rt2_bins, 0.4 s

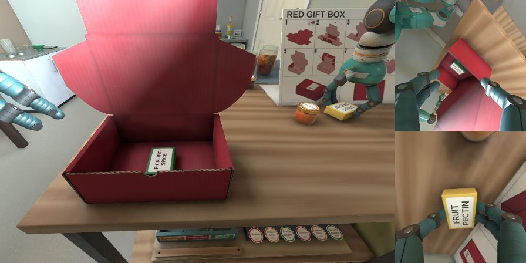R 589 -479 29, 9 -24 -97, 94 35 0, 50, tips 0 -34 145, 12 34 147, -12 34 146. L 407 197 144, -3 -64 -77, 78 47 -42, 76, tips 0 47 146, 12 -46 146, -12 -47 146. Base. Head -4 37. Camera 195 -6 258, 80 -6 -60, -7 -100 0

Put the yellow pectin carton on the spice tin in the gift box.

0 122 138 186 128 128 132 183 128 128 128 128 128 128 128 128 128 128 128 128 128 128 128 101 128 128 128 128 128 128 128 128 128 128 128 128 128 128
